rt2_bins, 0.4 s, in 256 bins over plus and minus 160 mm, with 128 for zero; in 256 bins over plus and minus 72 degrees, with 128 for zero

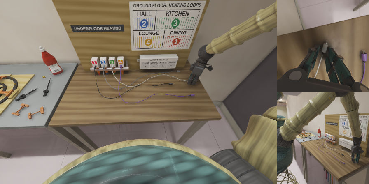R 625 -535 22, 0 -1 -100, -78 63 0, 29. Base. Head -12 49. Camera 126 -18 594, 64 -14 -76, -22 -98 0

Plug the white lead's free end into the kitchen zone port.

0 129 128 127 128 128 128 190 128 128 128 128 128
